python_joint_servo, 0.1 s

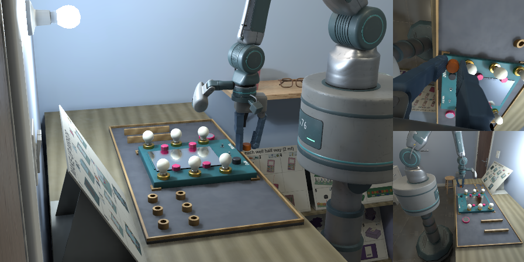R joints -12 36 132 1 11 113, 412 85 118, 1 0 -100, 98 -19 0, 24. Torso joints 356. Base. Camera 948 1399 663, -28 -90 -34, -96 29 1
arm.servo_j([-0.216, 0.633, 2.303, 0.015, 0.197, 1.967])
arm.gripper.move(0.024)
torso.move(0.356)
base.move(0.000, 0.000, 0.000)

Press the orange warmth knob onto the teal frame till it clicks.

arm.servo_j([-0.079, 0.603, 2.335, 0.018, 0.197, 1.747])
arm.gripper.move(0.016)
